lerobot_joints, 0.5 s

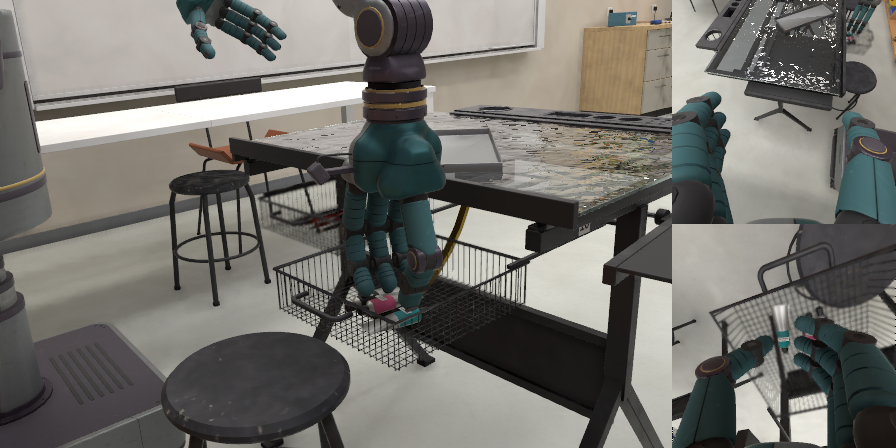R joints 32 67 -50 74 -128 -43 19, 447 -815 70, -1 1 -100, 28 96 1, 35, tips 0 -33 232, 37 31 234, 0 30 234, -37 31 235. L joints 13 43 -2 100 49 44 -41, 738 90 382, 19 -74 -65, -97 -24 -1, 202, tips 0 120 232, 37 -117 234, 0 -117 234, -37 -117 234. Torso joints 129. Camera -106 -1428 424, 56 77 -30, 79 -61 -6
{"right_j1.pos": 31.6, "right_j2.pos": 67.1, "right_j3.pos": -50.5, "right_j4.pos": 74.1, "right_j5.pos": -128.1, "right_j6.pos": -43.4, "right_j7.pos": 18.7, "right_grip.pos": 18, "right_thumb_x.pos": 0.0, "right_thumb_y.pos": -33.3, "right_thumb_z.pos": 231.9, "right_index_x.pos": 36.8, "right_index_y.pos": 30.5, "right_index_z.pos": 234.3, "right_middle_x.pos": 0.0, "right_middle_y.pos": 30.3, "right_middle_z.pos": 234.2, "right_ring_x.pos": -36.8, "right_ring_y.pos": 30.5, "right_ring_z.pos": 234.6, "left_j1.pos": 12.8, "left_j2.pos": 42.5, "left_j3.pos": -2.0, "left_j4.pos": 100.2, "left_j5.pos": 49.2, "left_j6.pos": 44.2, "left_j7.pos": -41.2, "left_grip.pos": 100, "left_thumb_x.pos": 0.0, "left_thumb_y.pos": 119.6, "left_thumb_z.pos": 231.8, "left_index_x.pos": 36.8, "left_index_y.pos": -116.9, "left_index_z.pos": 234.5, "left_middle_x.pos": 0.0, "left_middle_y.pos": -116.9, "left_middle_z.pos": 234.5, "left_ring_x.pos": -36.8, "left_ring_y.pos": -116.9, "left_ring_z.pos": 234.5, "t1.pos": 129.0}

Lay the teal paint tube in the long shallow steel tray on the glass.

{"right_j1.pos": 33.7, "right_j2.pos": 70.8, "right_j3.pos": -49.0, "right_j4.pos": 71.1, "right_j5.pos": -126.2, "right_j6.pos": -41.5, "right_j7.pos": 18.3, "right_grip.pos": 18, "right_thumb_x.pos": 0.0, "right_thumb_y.pos": -33.0, "right_thumb_z.pos": 231.5, "right_index_x.pos": 36.9, "right_index_y.pos": 30.4, "right_index_z.pos": 234.4, "right_middle_x.pos": 0.0, "right_middle_y.pos": 31.3, "right_middle_z.pos": 234.4, "right_ring_x.pos": -36.9, "right_ring_y.pos": 31.0, "right_ring_z.pos": 234.8, "left_j1.pos": 12.8, "left_j2.pos": 42.6, "left_j3.pos": -2.0, "left_j4.pos": 100.1, "left_j5.pos": 49.2, "left_j6.pos": 44.3, "left_j7.pos": -41.2, "left_grip.pos": 100, "left_thumb_x.pos": 0.0, "left_thumb_y.pos": 119.6, "left_thumb_z.pos": 231.8, "left_index_x.pos": 36.8, "left_index_y.pos": -116.9, "left_index_z.pos": 234.5, "left_middle_x.pos": 0.0, "left_middle_y.pos": -116.9, "left_middle_z.pos": 234.5, "left_ring_x.pos": -36.8, "left_ring_y.pos": -116.9, "left_ring_z.pos": 234.5, "t1.pos": 129.1}
